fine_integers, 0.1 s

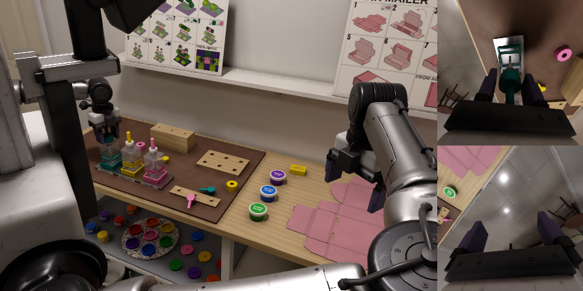R 560 -187 327, 0 0 -100, 0 -100 0, 94. L 272 597 138, 0 0 -100, 96 29 0, 47. Base. Camera 70 -513 728, 44 74 -51, 87 -50 1
56040,-18718,32664,31412,-2,8,9400,27201,59673,13794,-18766,-25167,5,4733,0,0,0

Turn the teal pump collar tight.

56036,-18722,32658,31411,-2,7,9400,27215,59655,13796,-18672,-25242,2,4233,-1,8,-4
